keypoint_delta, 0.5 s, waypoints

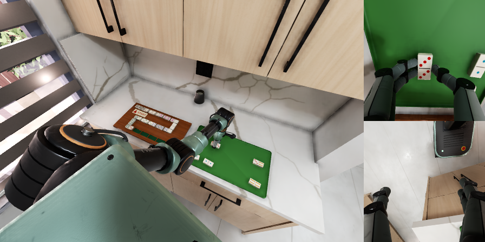R 321 664 -118, 8 100 -6, -73 10 68, 126, tips 0 -75 146, 12 74 147, -12 74 147. L 197 746 457, 0 100 0, -46 0 -89, 25, tips 0 21 146, 12 -20 147, -12 -20 147. Base. Head 40 50. Camera 783, 0 76 65, 100 0 0

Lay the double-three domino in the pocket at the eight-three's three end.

R499501499501500501502499502i500500500m500500500 L451470510506500515490500485t500491497i500506498m500506498 B500500499 E499500
